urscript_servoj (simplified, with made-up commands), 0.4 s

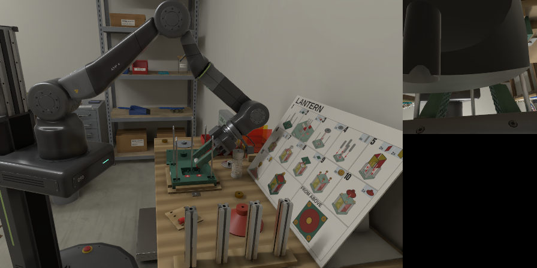R joints -18 63 66 -5 101 -5, 509 58 69, -70 -31 -64, 41 -91 0, 49. Torso joints 479. Base. Camera 688 -660 406, -22 92 -32, 97 24 3
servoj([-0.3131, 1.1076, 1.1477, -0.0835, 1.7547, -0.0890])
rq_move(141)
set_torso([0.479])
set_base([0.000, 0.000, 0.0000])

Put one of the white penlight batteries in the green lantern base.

servoj([-0.3134, 1.1226, 1.1472, -0.0903, 1.7409, -0.0871])
rq_move(154)
